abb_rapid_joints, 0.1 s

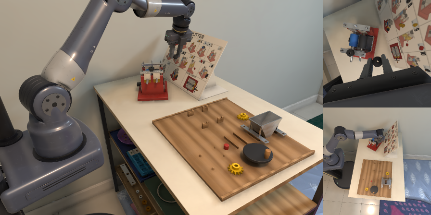R joints -4 53 46 18 77 -76, 672 115 1059, 6 31 -95, 98 -22 -1, 26. Torso joints 550. Base. Camera -72 -686 1423, 54 67 -51, 76 -65 -3
MoveAbsJ [-4.4,52.6,45.7,18.1,77.4,-76.3], vmax, fine, tool0;
g_MoveTo 26.3;
Set_torso [550.2];
Set_base [0.0,0.0,0.0];

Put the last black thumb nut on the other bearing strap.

MoveAbsJ [-9.1,55.4,41.8,20.2,80.8,-84.2], vmax, fine, tool0;
g_MoveTo 0.8;
Set_base [-0.1,0.0,0.0];
